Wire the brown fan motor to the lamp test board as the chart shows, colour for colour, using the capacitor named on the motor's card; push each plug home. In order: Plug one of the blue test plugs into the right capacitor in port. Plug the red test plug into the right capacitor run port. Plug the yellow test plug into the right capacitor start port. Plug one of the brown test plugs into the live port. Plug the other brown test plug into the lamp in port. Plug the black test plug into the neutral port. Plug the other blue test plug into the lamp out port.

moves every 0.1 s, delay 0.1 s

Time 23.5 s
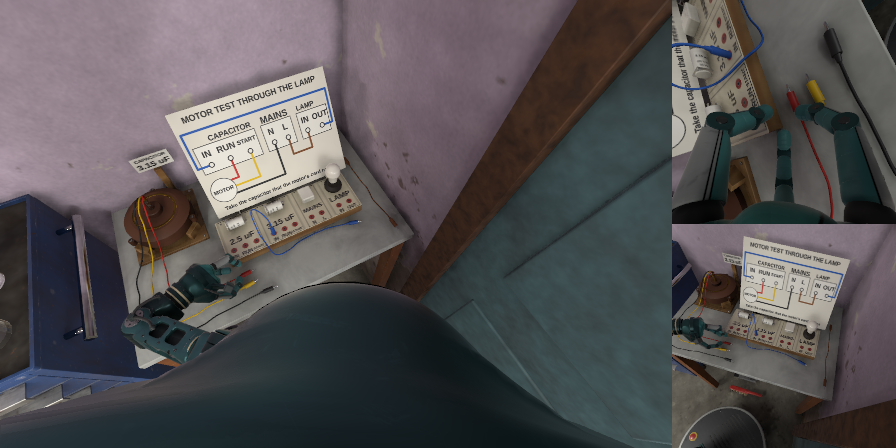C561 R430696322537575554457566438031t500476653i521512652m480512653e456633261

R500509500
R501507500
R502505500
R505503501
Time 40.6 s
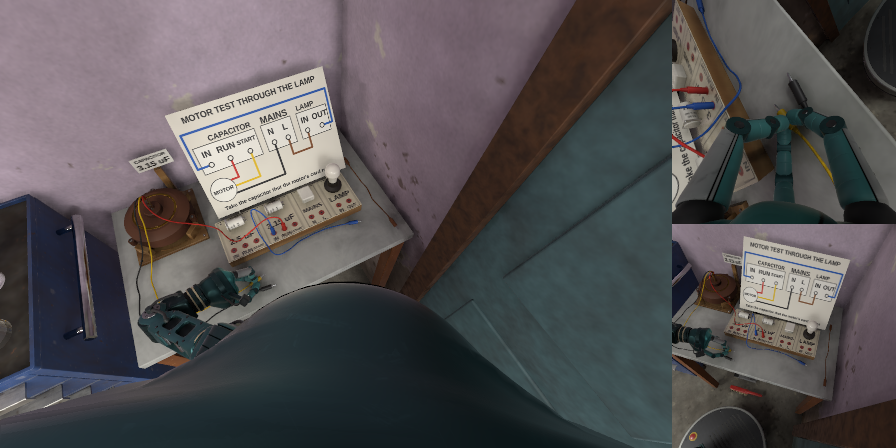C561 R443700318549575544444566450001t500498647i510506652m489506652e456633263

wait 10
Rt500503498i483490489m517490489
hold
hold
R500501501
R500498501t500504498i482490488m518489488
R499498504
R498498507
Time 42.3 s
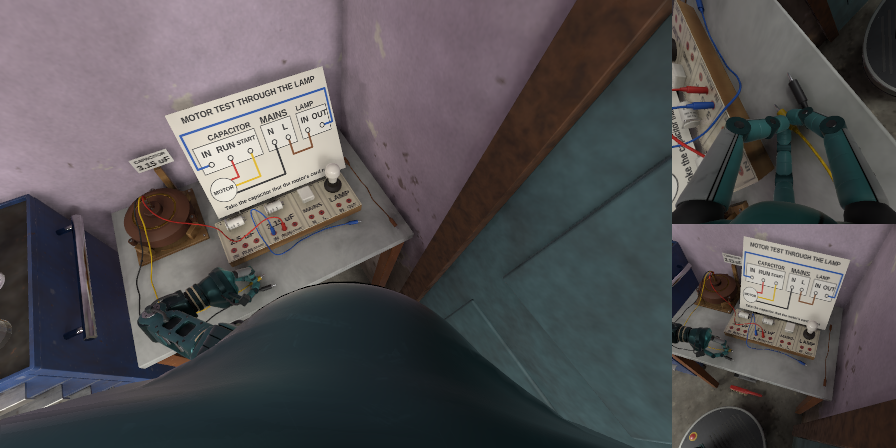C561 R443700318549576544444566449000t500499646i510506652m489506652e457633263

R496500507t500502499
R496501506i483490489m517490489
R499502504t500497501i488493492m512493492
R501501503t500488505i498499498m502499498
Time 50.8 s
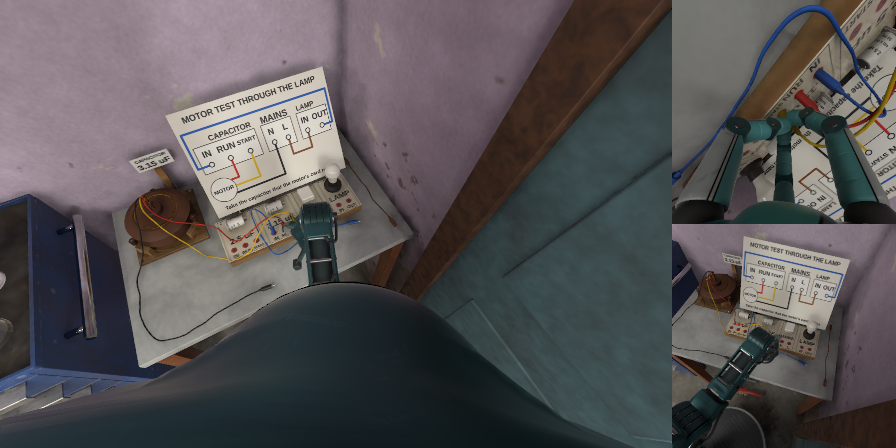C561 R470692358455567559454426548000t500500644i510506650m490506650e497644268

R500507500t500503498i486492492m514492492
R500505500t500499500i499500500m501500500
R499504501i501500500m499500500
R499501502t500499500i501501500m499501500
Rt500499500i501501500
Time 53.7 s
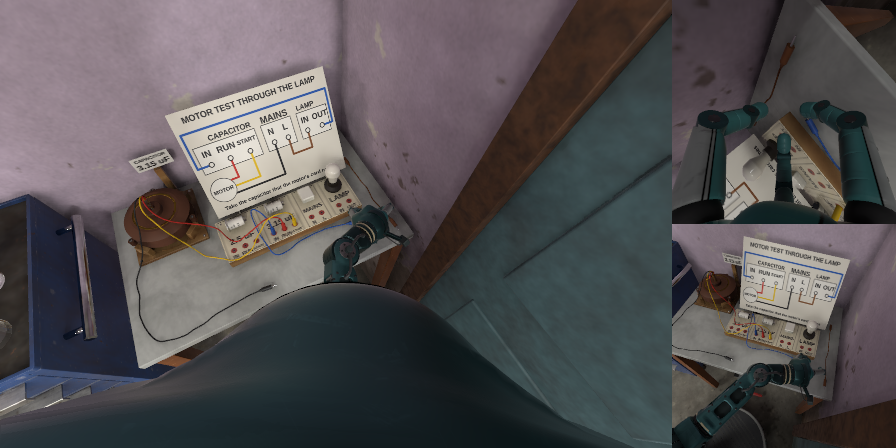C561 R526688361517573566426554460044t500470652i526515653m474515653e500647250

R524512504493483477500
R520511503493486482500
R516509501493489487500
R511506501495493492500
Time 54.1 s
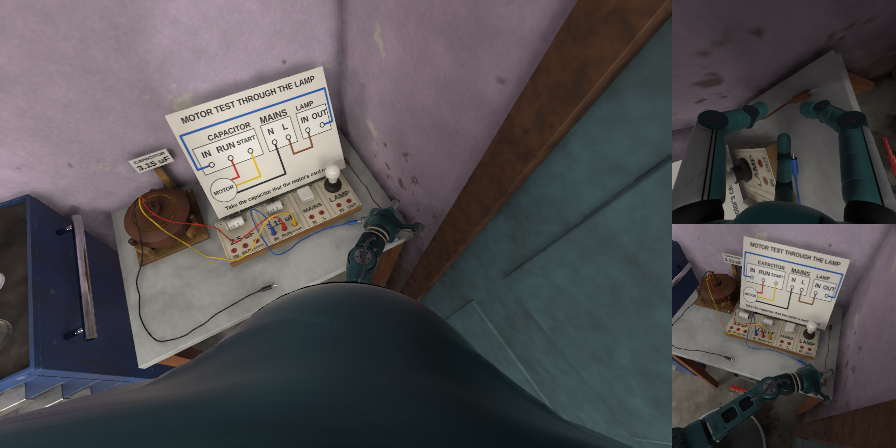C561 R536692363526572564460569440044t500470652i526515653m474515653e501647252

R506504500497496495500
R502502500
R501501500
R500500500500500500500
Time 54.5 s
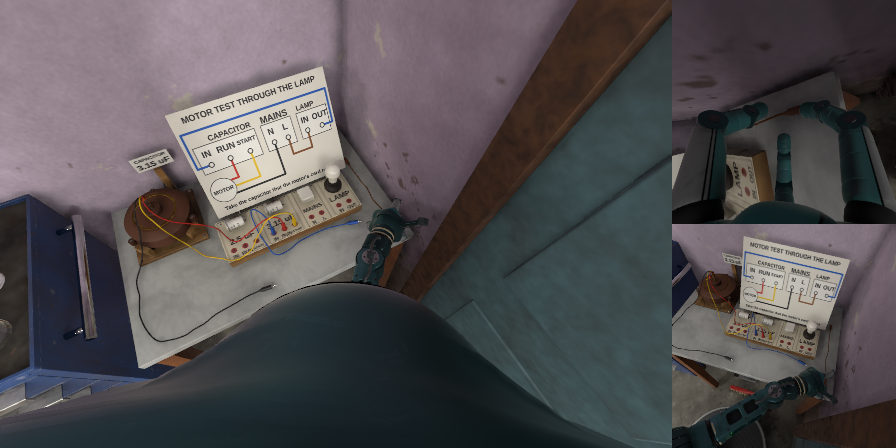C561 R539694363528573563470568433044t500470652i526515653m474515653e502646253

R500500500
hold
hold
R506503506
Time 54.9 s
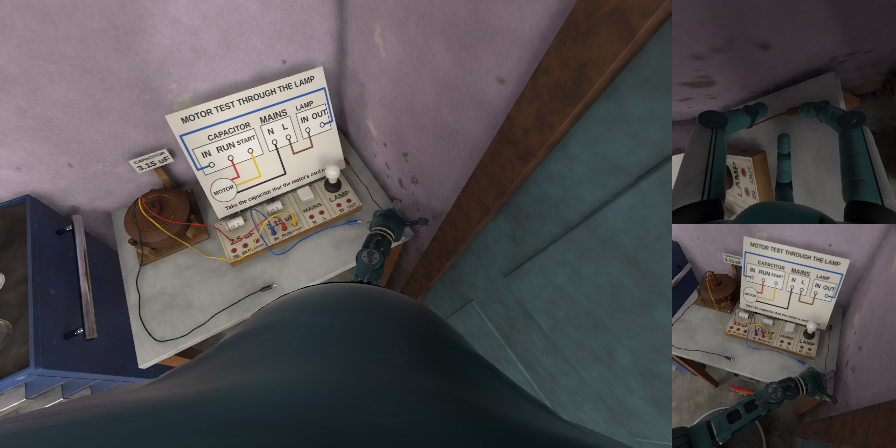C561 R540694363528573562470568433044t500470652i526515653m474515653e502646254

R512507512
R511509512
R506509507
R502508502
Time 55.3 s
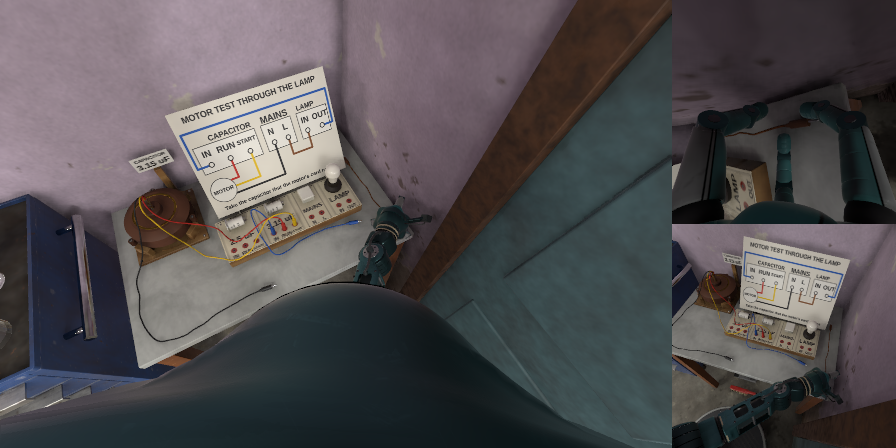C561 R543697367527573562470568433044t500470652i526515653m474515653e504646258

R500506499t500503500i497498500m503498500
R499505498t500508500i492496500m508496500
R499505498t500512500i489494500m511494500
R499505498t500512500i489494500m511494500
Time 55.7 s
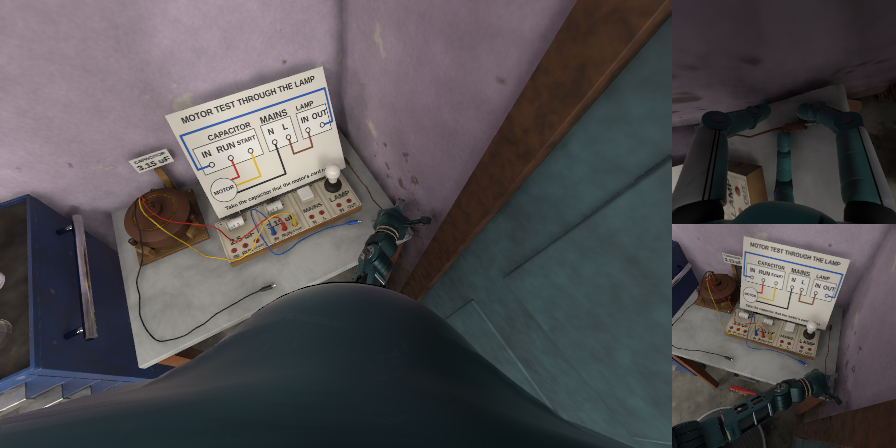C561 R543699367528573563470568433033t500475652i521512653m479512653e504645260

R499505498t500512500i489494500m510494500
R499504497t500500499i498499498m502499498
R499504497t500501497i496497495m505497495
R499504498t500504495i490494492m510494492
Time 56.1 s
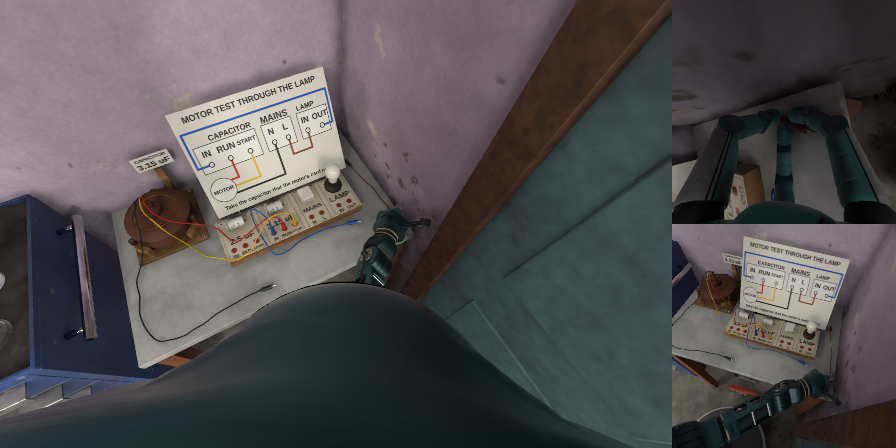C561 R543700366528573563470569434015t500485652i514508652m487508652e504646260

Rt500508495i488493492m513493492
Rt500506497i489494494
Rt500502499m511494494
hold
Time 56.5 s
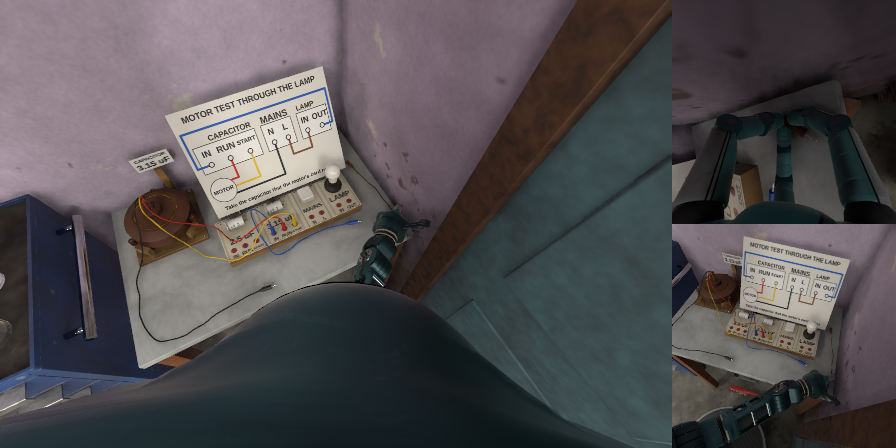C561 R543701366528573563470568433007t500491647i512507649m488507650e504646259

hold
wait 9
R500496495500502500500
R499490490500505500500
R498486483500510499500
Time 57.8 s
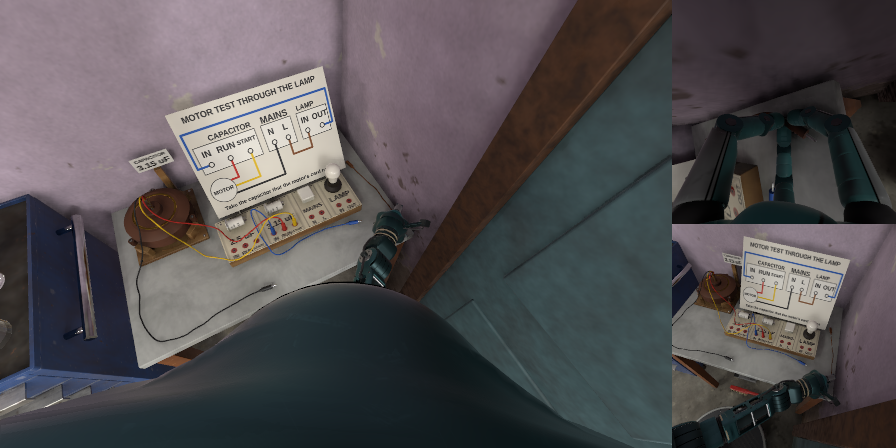C561 R543701365528573562470568433007t500491647i512507649m488507650e504646258

R497486477500513499500
R497491468500517500500
R497493462500521500500
R496496457499524500500
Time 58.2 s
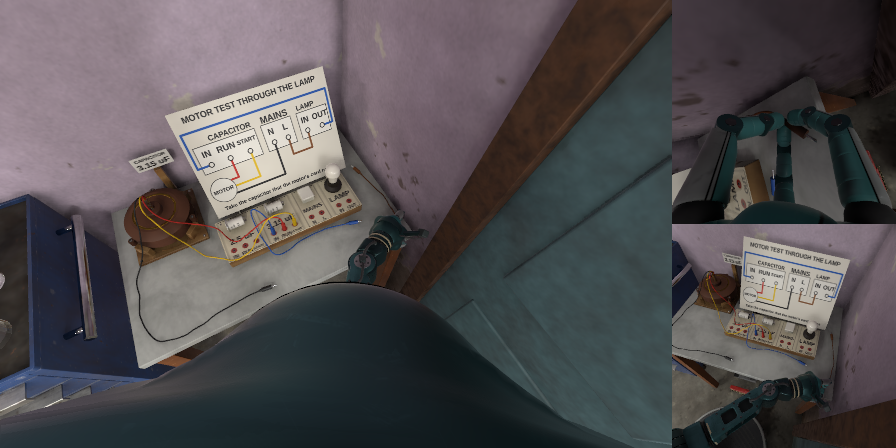C561 R542695355539573557459569440007t500491647i512507649m489507650e501647250

R496498455499526500500
R496500454500526500500
R496500454500526500500
R496500456500526500500
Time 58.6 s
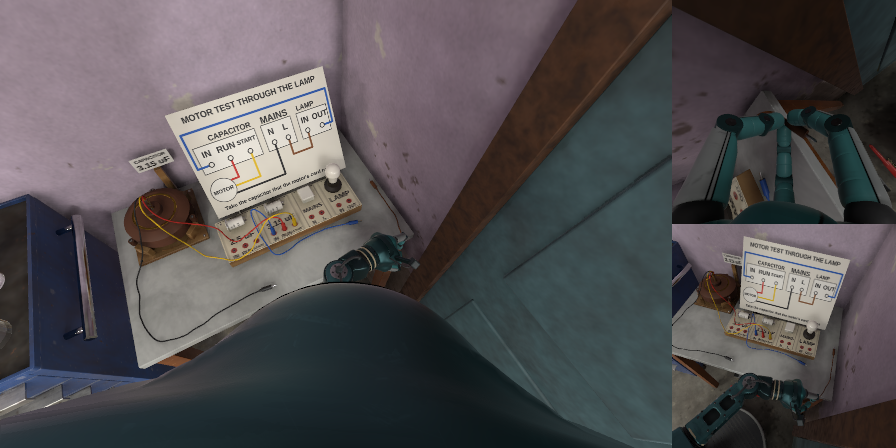C561 R541694336555573540440568458007t500491647i512507649m489507650e500647242

R497499459500525500500
R498499464500522499500
R498500470499518499500
R499500478499514500500
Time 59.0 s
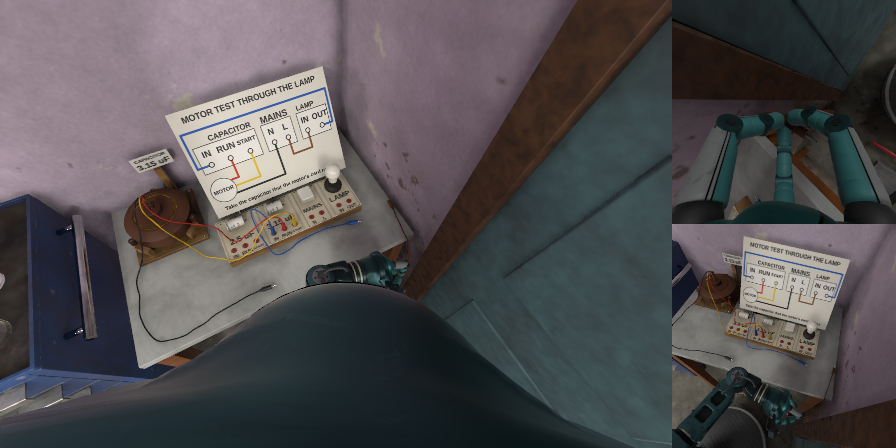C561 R540694318565573519430568480007t500491647i512507649m489507650e501647241

R499499485500510500500
R494499493
R489500499500500500500
R481500504500497500500
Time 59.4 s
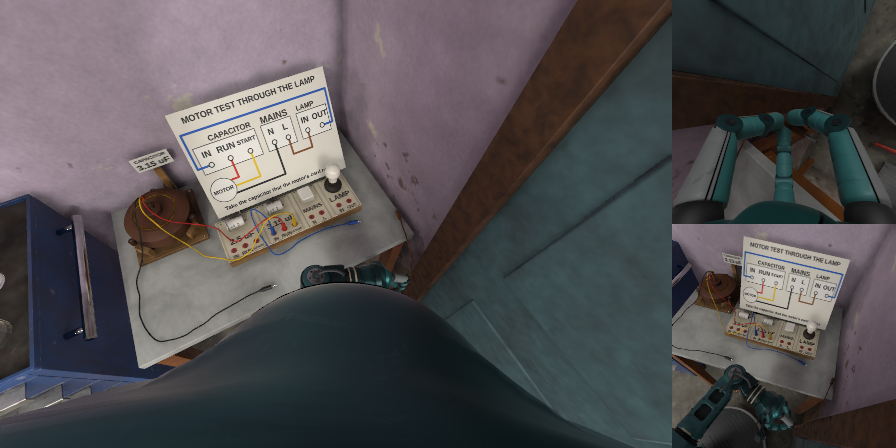C561 R539694311568573509428568490007t500491647i512507649m489507650e501647242

R474499506500496500500
R465499508500494500500
R459500509500493500500
R455500510500493500500
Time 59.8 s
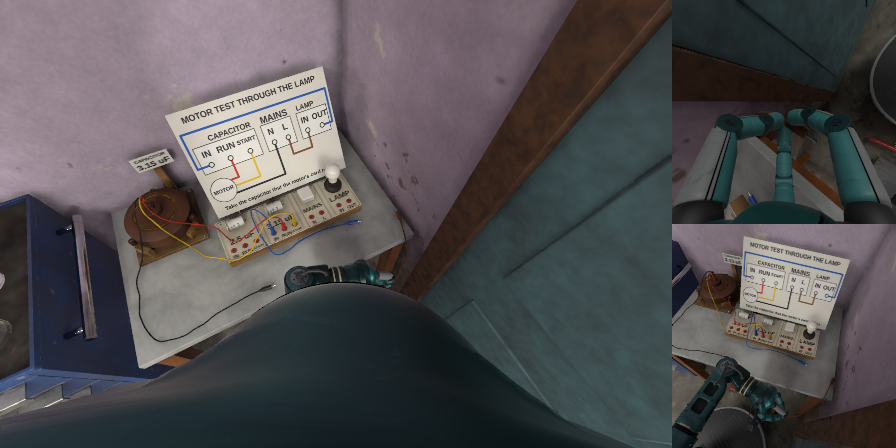C561 R528694313567573513428568486007t500491647i512507649m489507650e501647244

R453500510500493501500
R453500510499492501500
R453500510499492501500
R453501510500492500500
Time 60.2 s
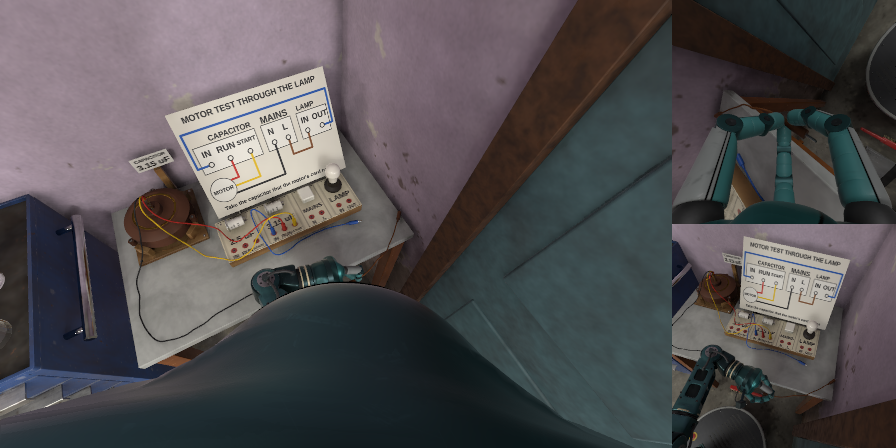C561 R509694317565573520431569478007t500491647i512507649m489507650e497647250

R453502510500492500500
R457504509500493501500
R462506508500494501500
R470509506499495501500
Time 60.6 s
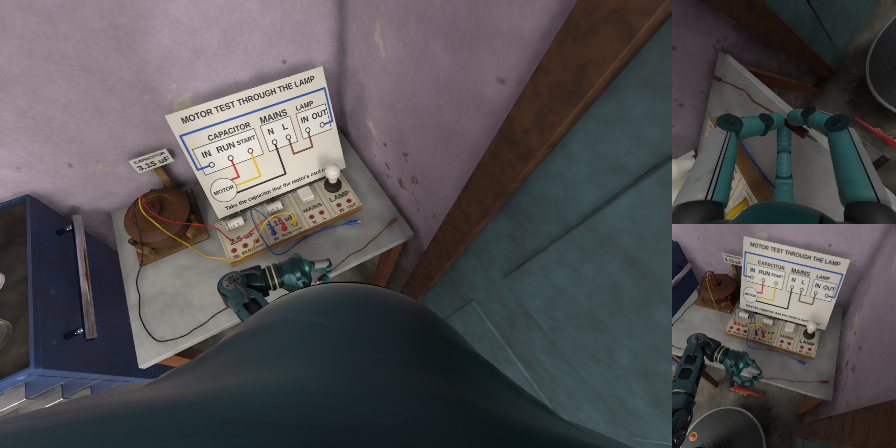C561 R490695321563572528434569471007t500491647i512507649m489507650e488645257

R476511505499496501500
R484511504500497501500
R490509502
R495505501
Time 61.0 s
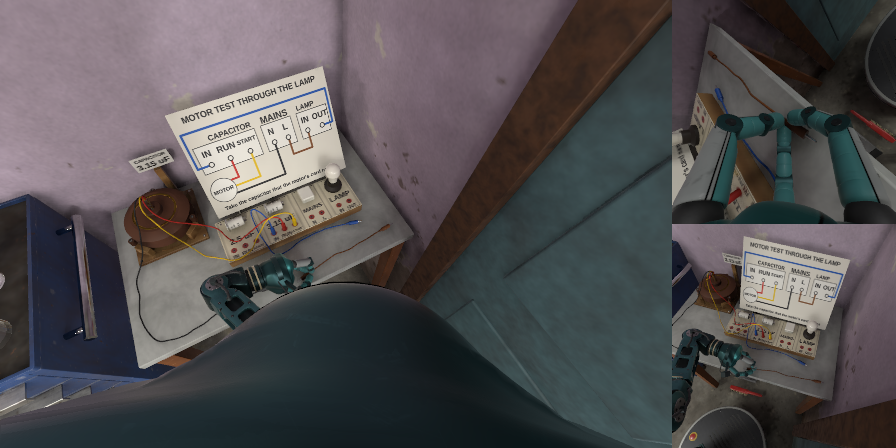C561 R480699323561573531435569467007t500491647i512507649m489507650e480643261

hold
hold
hold
hold
hold
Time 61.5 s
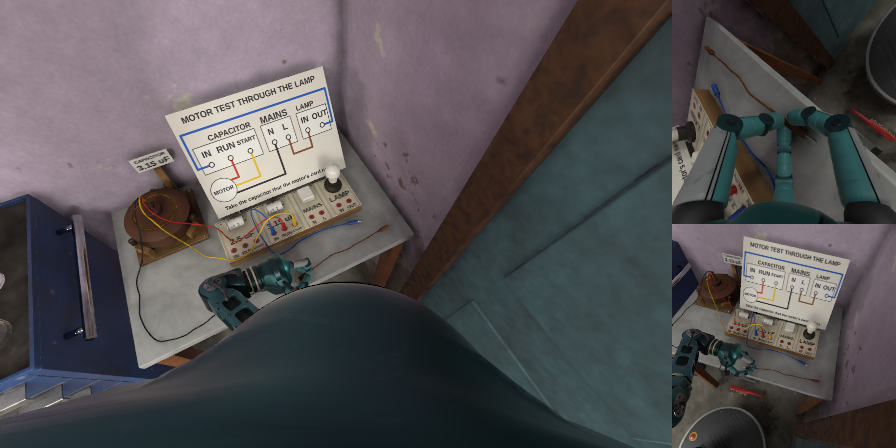C561 R478700324561573531435568467007t500491647i512507649m489507650e479642262

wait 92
R498499504500501500500
R496497508500502500500
R492498515500505500500
R490500520500507500500
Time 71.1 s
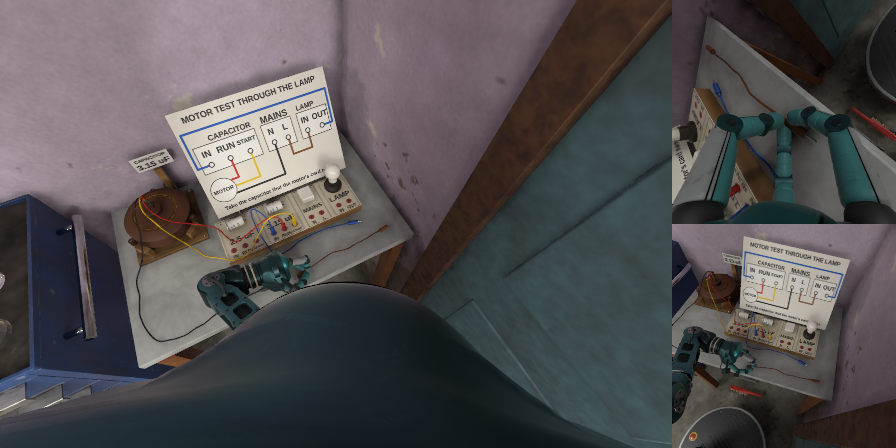C561 R477700326561573530434568468007t500491647i512507649m489507650e477642264

R490501520500507500500
R492503515499506500500m510494494
R495502509t500496502i494497497m506497496
R498500503t500490504i502501501m498501500
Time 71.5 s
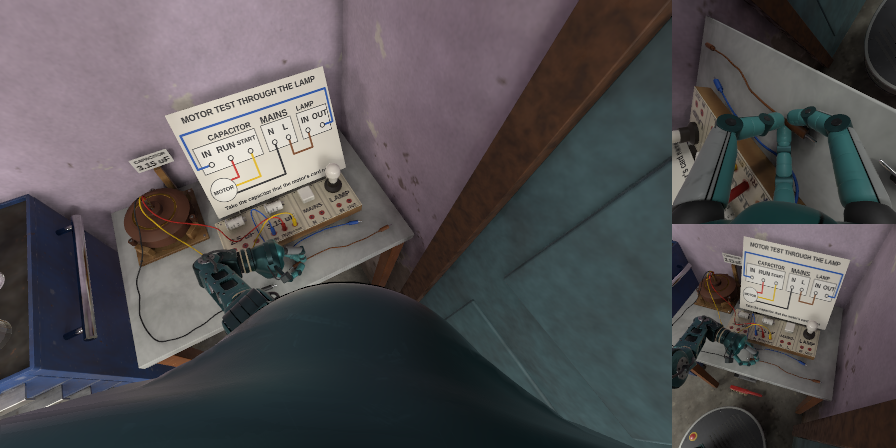C561 R474700333564573524432568474007t500491647i512507649m489507650e466633276

Rt500487505i508504503m492505502
Rt500490504i509505503m491505503
hold
Rm495503502
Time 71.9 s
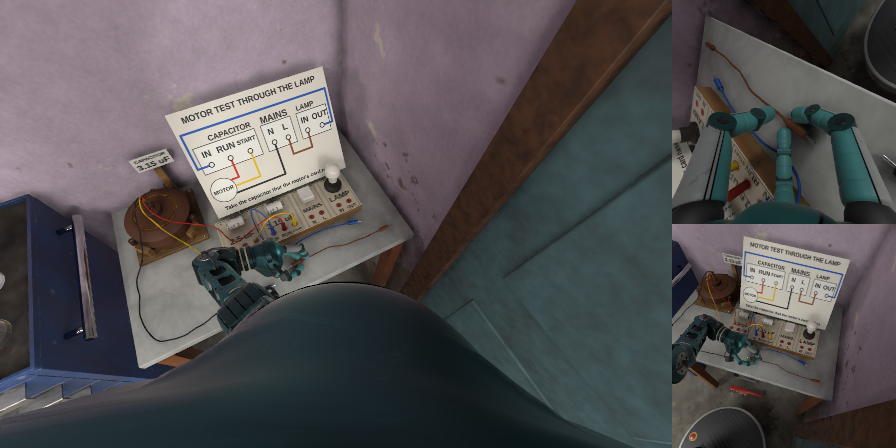C561 R473700333564573524432568474024t500478652i517510651m483510651e464631279

Rt500499500i505503502m495503502
R500501500i505503502m494503502
Ri506503502m494504502
R500500500m494504502
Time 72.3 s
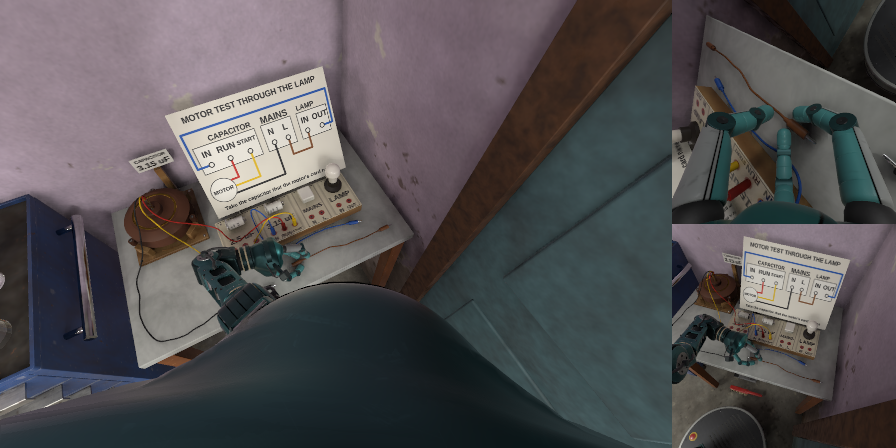C561 R473700333564573524432568474027t500477653i518511652m482510652e464631279

R500497500i506503502m494504502
R501493500i505503502
R501487500
R501483500i498499500m502499500
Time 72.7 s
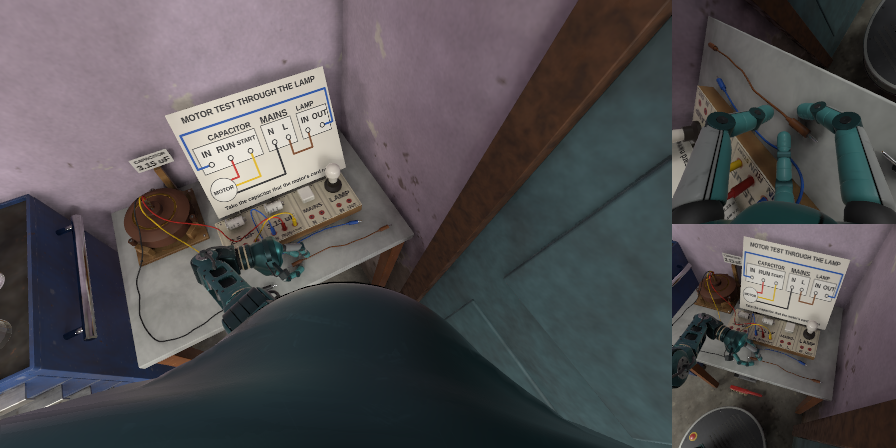C561 R474698333564573524432568474035t500477653i524514653m476514653e466633277

R501487499i497498499m503498499
R500493499
Ri498499499m502499499
hold
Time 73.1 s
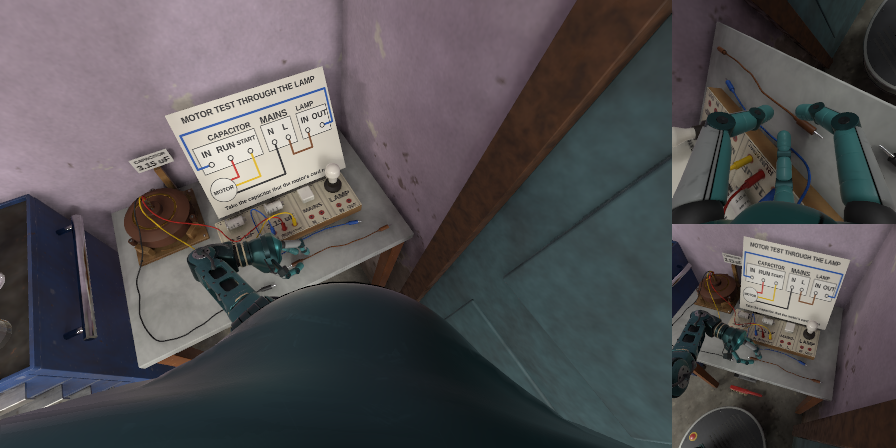C561 R473693333564573524432568474032t500477653i521512653m479512653e469636274

hold
R503499503503502504500
R505498506505503508500
R509496509508505513500
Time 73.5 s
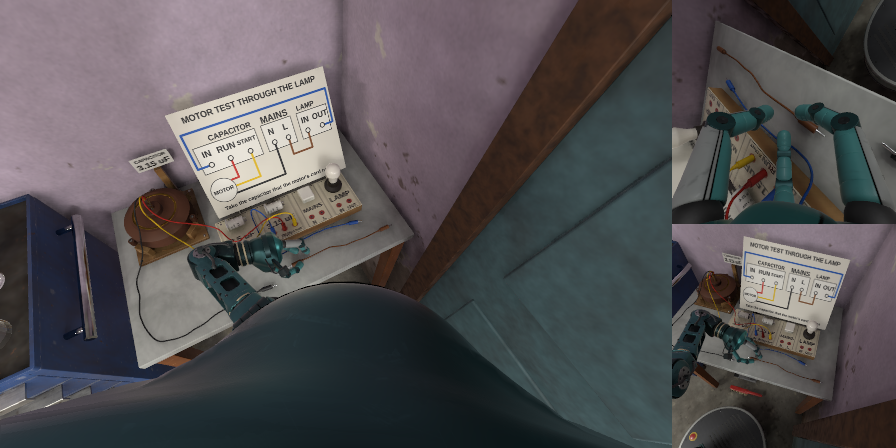C561 R474693334562575525429566477031t500477653i521512652m479512652e470636274

R511495511511507517500
R514495512515511523500
R514496511517514528500
R512497508517517530500
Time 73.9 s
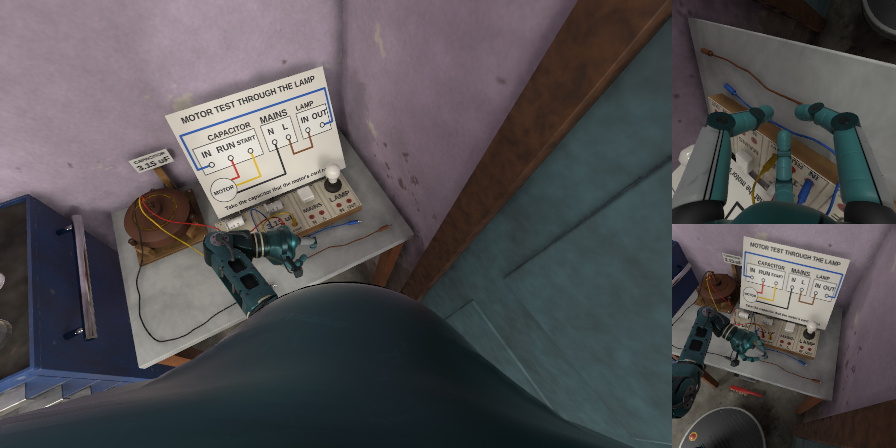C561 R478692338543585532411546496031t500477653i521512652m479512652e478640270

R510498505516519530500
R508500502515520529500
R505501501514522529500
R503501499512523528500
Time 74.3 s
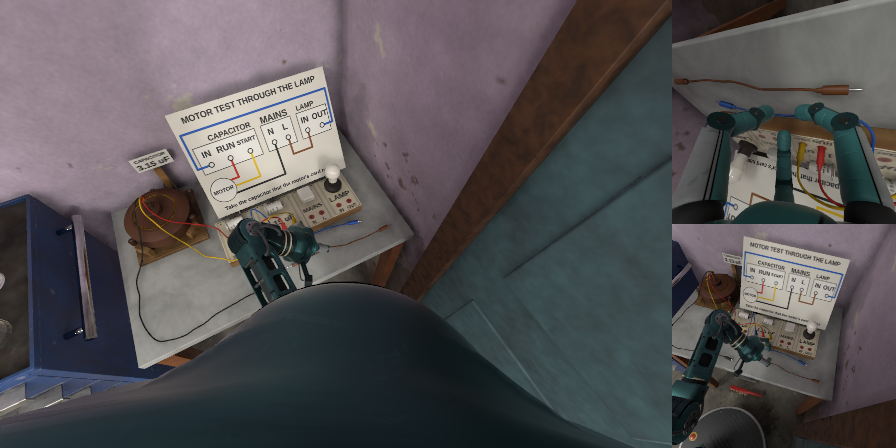C561 R481691341515588544404503528031t500477653i521512652m479512652e488644264

R501500499510524528500
R500500498509525528500
R498500498507527527500
R496499498505528527500
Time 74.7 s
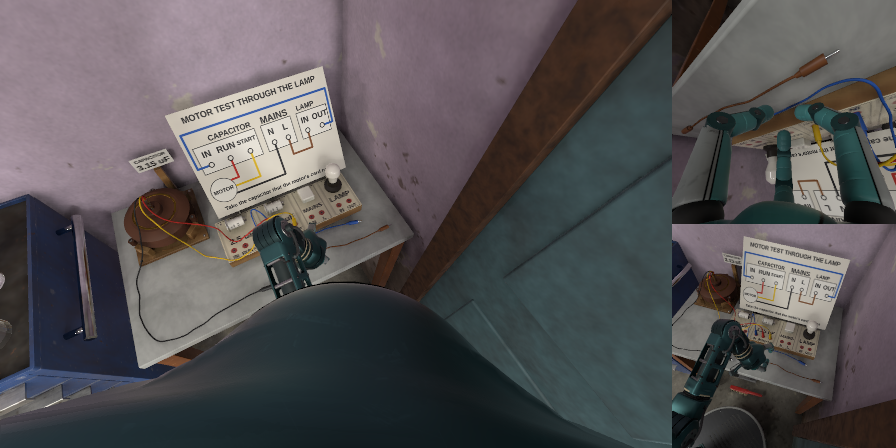C561 R481691340498584555427461556031t500477653i521512652m479512652e494645259

R495498498503528527500
R494498498500528526500
R494499498497529525500
R493500498494529525500
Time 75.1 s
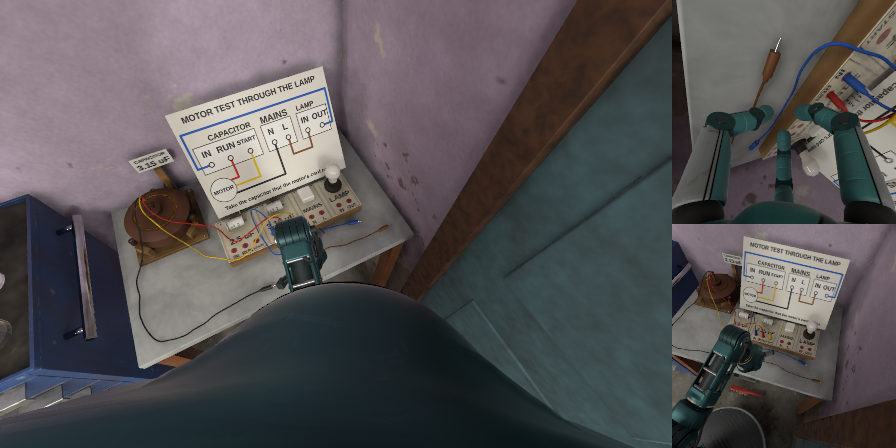C561 R478691340491580559473440576031t500477653i521512652m479512652e497646256

R493501499492529525500
R493501500489528524500
R493501500486528523500
R494501500484527523500
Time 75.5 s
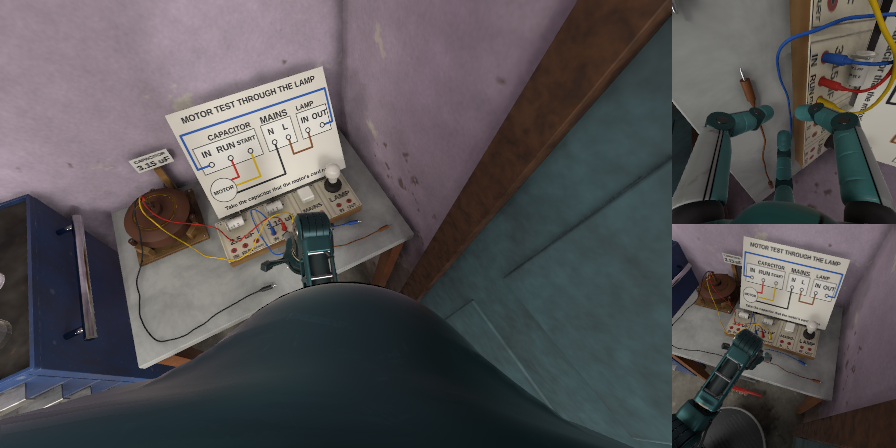C561 R475691339487583554527451583031t500477653i521512652m479512652e498646258

R495501500482526522500
R496500501479524522500
R497500500477523522500
R498500500476522521500
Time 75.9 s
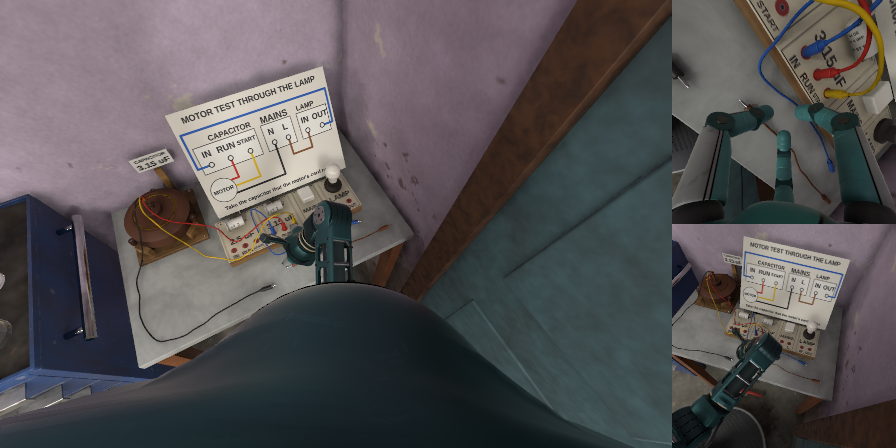C561 R473691339476590536566488574031t500477653i521512652m479512652e499645264

R499500499474520521500
R500501498473518521500
R501502498472517520500
R500505498474515518500
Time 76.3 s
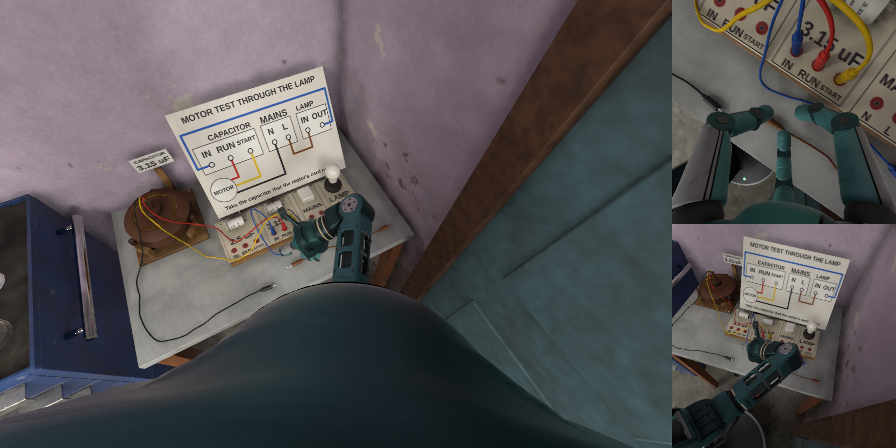C561 R472692337456589511581534548031t500477653i521512652m479512652e503642273

R500506498477513515500
R499507497482511512500
R499507498486509509500
R499505498490506506500
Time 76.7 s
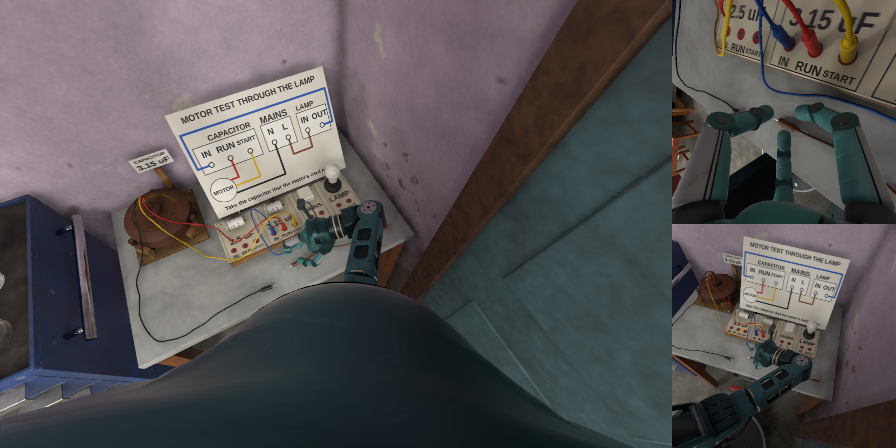C561 R471694336439579494577561518031t500477653i521512652m479512652e507639281

R500503499494503503500
hold
hold
R500500500500500500500
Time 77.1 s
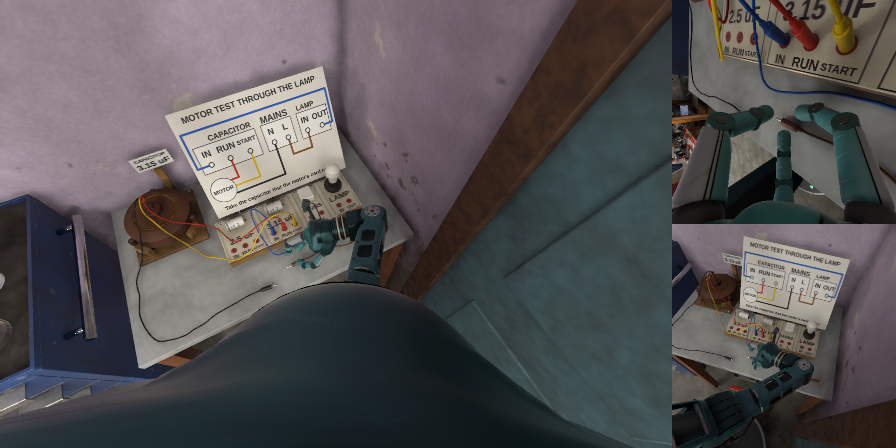C561 R471695336435576491575565510031t500477653i521512652m479512652e509637283

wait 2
R500504496
R500507491
R500509491
R500508495
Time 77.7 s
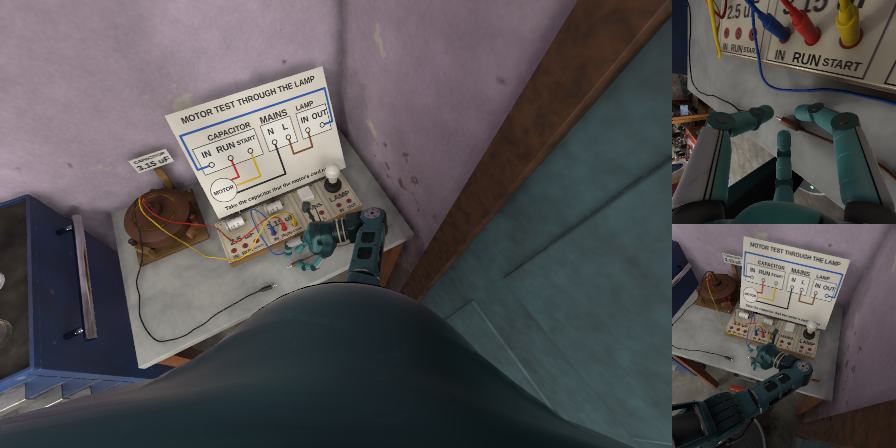C561 R471696334435576491575566510031t500477653i521512652m479512652e508638282

R500508499
R501507500500501500500t500503500i498499500m502499500
R501505501t500509500i493496500m507496500
R502504500t500512500i490494500m510494500
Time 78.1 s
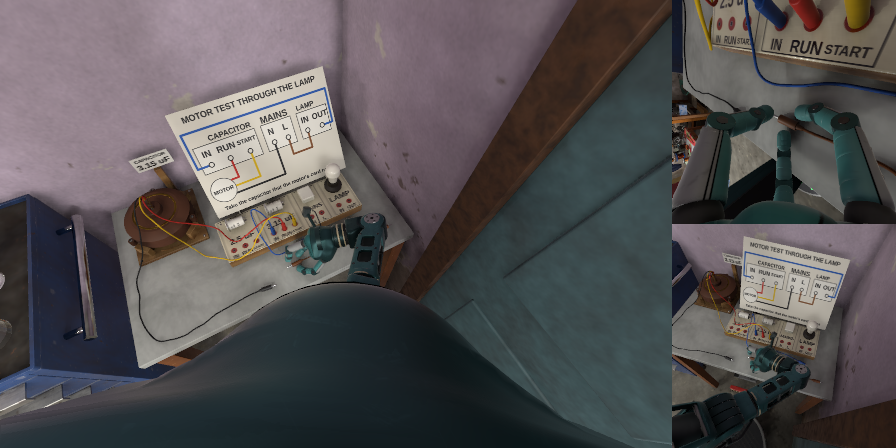C561 R471700333435575491575566510030t500477653i520512652m480512652e509638282

R502504500t500505500i491495501m509495501
Rt500505500i496498500m504498500
R500503500t500502499i497498498m502499498
R500504500t500508496i491495494m509495494
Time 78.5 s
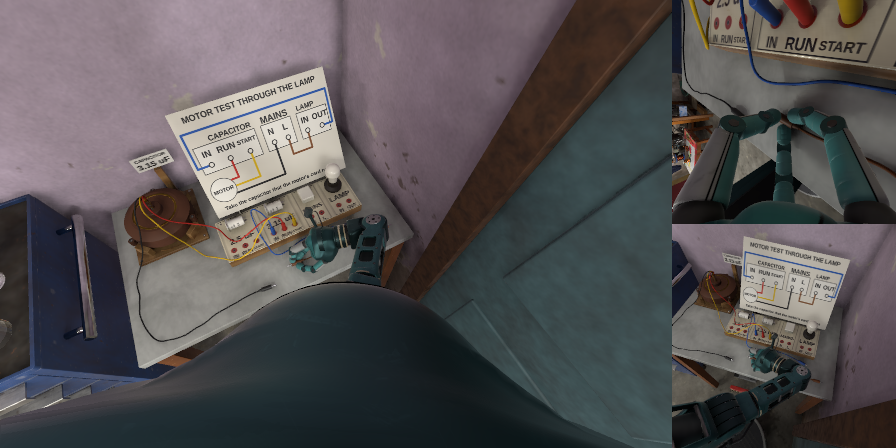C561 R472700333435575492575566510011t500487653i512507653m488507653e509638283

Rt500511493i485491490m515492490
Rt500512493i482490488m518490488
Rt500512493i477487484m523487484
Rt500511493i476486482m524486482
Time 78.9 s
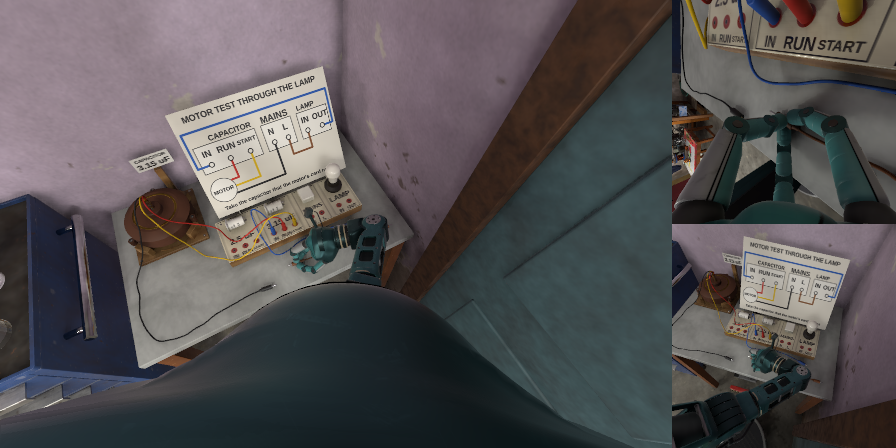C561 R472701333435575491575566510004t500496648i511506651m489507651e509637283

Ri475486481m524486482
Rt500509494
Rt500508495
Rm524487482
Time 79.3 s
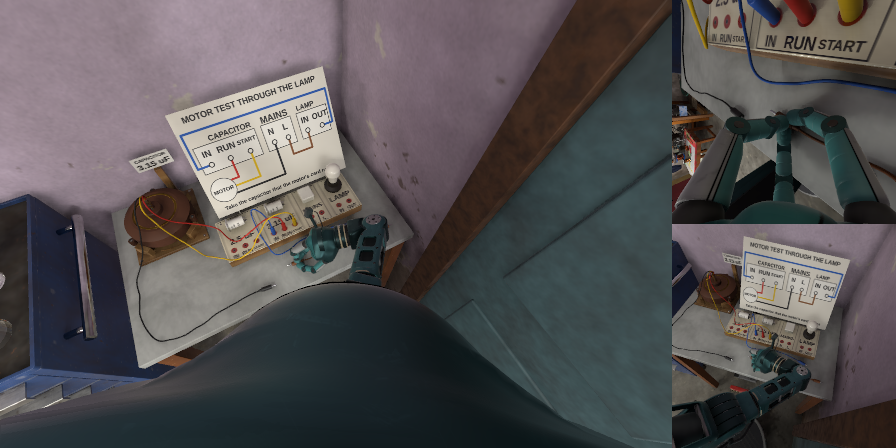C561 R472700333435575491575566510001t500498647i511506651m489506651e509637284

hold
hold
R499499499499500500500i474486480m525487481
R499494499
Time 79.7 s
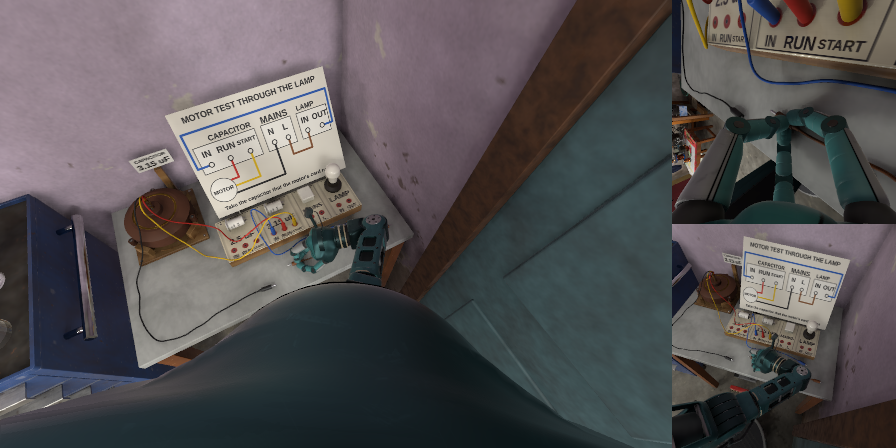C561 R472700333435575491575566510001t500498647i510506651m489506651e509637284

R501486502501500499500t500509494i476487482m524487482
R504480507506500498500m523487483
R513481517516500495500
R521487526525500493500i477487483
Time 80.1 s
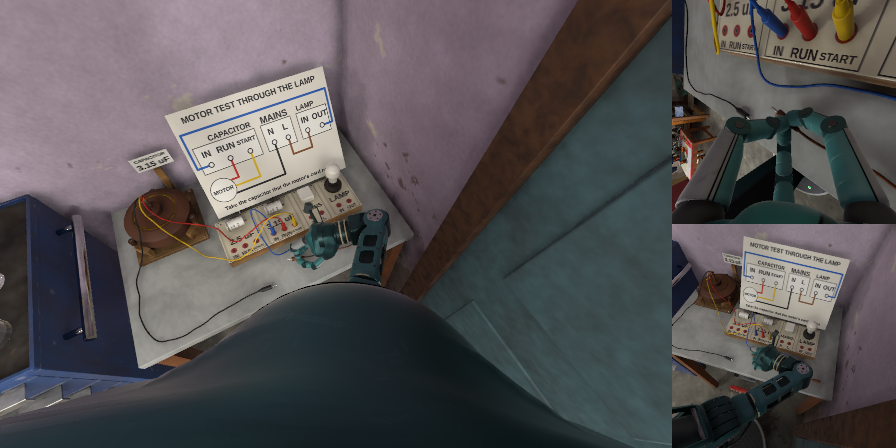C561 R473695335436577495576564513000t500499646i509505650m490506650e509639280

R529493529532499490500
R532497525534497488500
R532498520534494485500
R530498516533492483500
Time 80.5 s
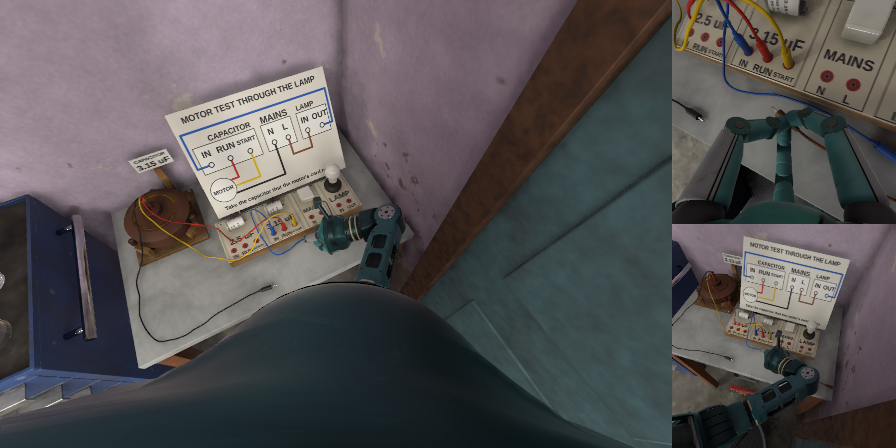C561 R486692346448580529583540539000t500499646i509505650m490506650e510641275

R528498514531489481500
R525498513528487479500
R522497512525486476500
R518496509522485474500
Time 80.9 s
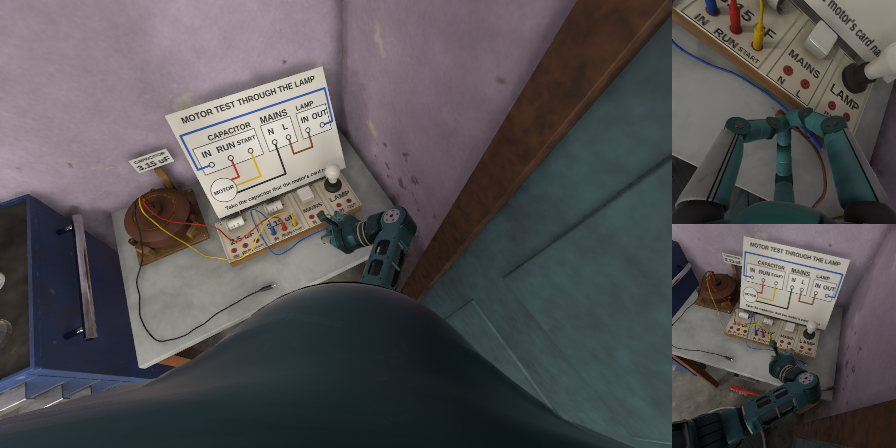C561 R497691353462574556579495561000t500499646i509505650m490506650e510642271

R512495506520483472500
R508494503518482471500
R502494500515481471500
R496494499513481471500
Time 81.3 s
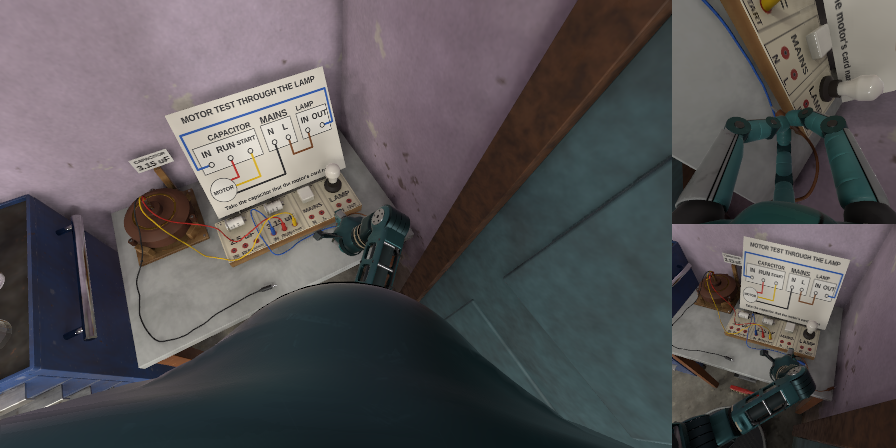C561 R503689356475568568552450569000t500499646i509505650m490506650e507644266

R488490496512480470500t500508495
R482486495512481471500
R476485506511484477500
R473489519509488484500
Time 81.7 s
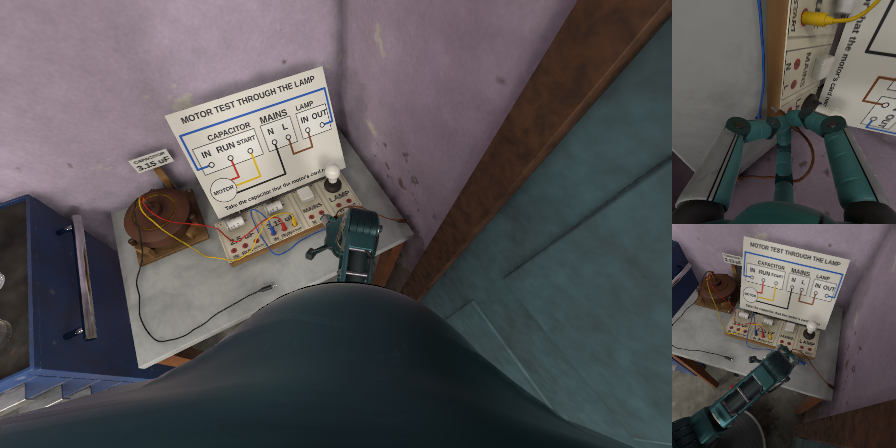C561 R497684355483565574506425566000t500499646i509505650m490506650e502646260

R478498527
R486507526
R492509519
R495506510
